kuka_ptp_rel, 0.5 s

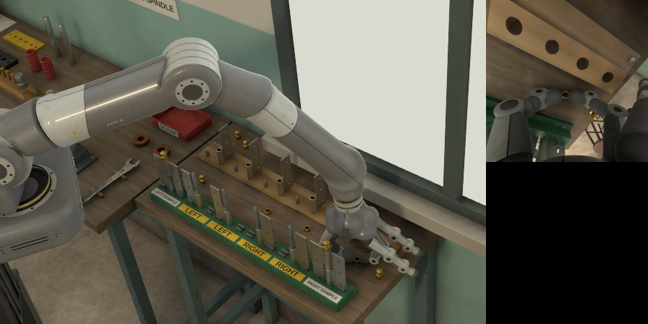R joints 13 69 5 76 -20 37 22, 699 -116 5, 6 -3 -100, 83 -56 7, 10, tips 0 -21 158, 30 124 157, 0 13 160, -30 125 157. Torso joints 945. Camera 301 -1243 1365, 12 75 -65, 95 -28 -14

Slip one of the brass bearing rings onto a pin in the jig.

PTP_REL {A1 1.19, A2 -7.12, A3 1.46, A4 5.11, A5 -1.51, A6 2.62, A7 -5.50}
GRIP(0.0)
SET_thumb({thumb_x 0.0, thumb_y 4.0, thumb_z -0.7})
SET_index({index_x 0.0, index_y -11.5, index_z 8.9})
SET_middle({middle_x 0.0, middle_y -3.3, middle_z -0.3})
SET_ring({ring_x 0.0, ring_y -11.7, ring_z 9.1})
